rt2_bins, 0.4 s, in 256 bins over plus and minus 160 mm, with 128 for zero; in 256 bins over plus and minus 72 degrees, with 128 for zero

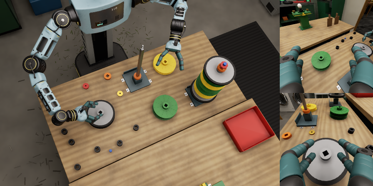R 517 -249 118, 4 87 -49, 100 -5 0, 53, tips 19 -35 131, 19 35 131, -19 35 131, -19 -35 131. L 501 195 295, 74 -53 -40, -58 -81 0, 112, tips 19 66 131, 19 -66 131, -19 -66 131, -19 66 131. Base. Camera 982 -342 1589, -29 23 -93, 44 89 8

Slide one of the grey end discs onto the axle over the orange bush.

0 128 128 127 128 128 128 135 128 128 128 128 128 128 128 128 128 128 128 128 128 128 128 128 128 128 0 128 128 128 128 128 128 128 128 128 128 128 128 128 128 128
